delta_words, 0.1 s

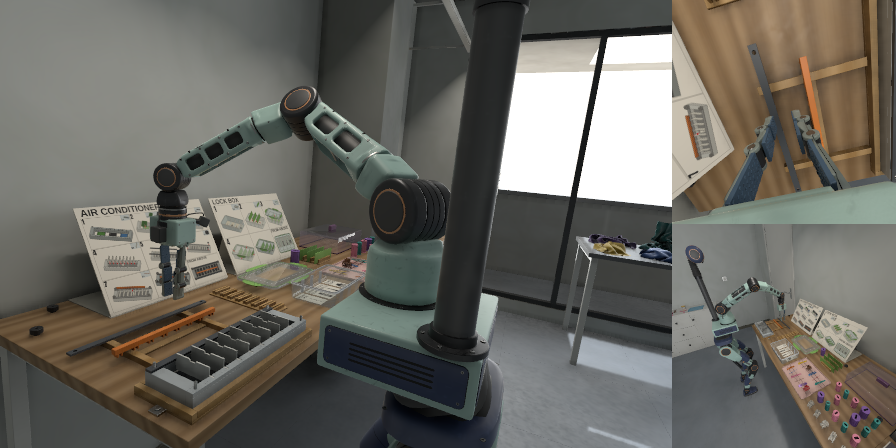R -382 356 894, 1 100 0, 89 -1 -46, 28. Base. Camera 1211, 1 17 98, 100 -8 0

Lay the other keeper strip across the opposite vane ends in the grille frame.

R left 17 down 13 away 11 tipleft 1 B500500500
